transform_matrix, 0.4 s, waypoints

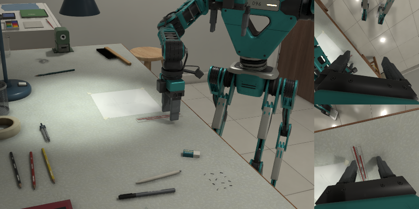R 608 -150 27, 0 0 -100, 71 71 0, 58. L 408 -37 273, 0 0 -100, 0 100 0, 94. Camera 1699 266 580, -84 -36 -41, -41 91 4
right matrix: -0.706 0.708 -0.003 0.608 0.708 0.706 0.004 -0.150 0.005 0.001 -1.000 0.027; gripper: 0.058
left matrix: -1.000 -0.001 0.000 0.408 -0.001 1.000 0.000 -0.037 0.000 0.000 -1.000 0.273; gripper: 0.094

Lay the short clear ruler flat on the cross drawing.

right matrix: -0.713 0.701 0.001 0.613 0.701 0.713 -0.003 -0.186 -0.003 -0.002 -1.000 0.028
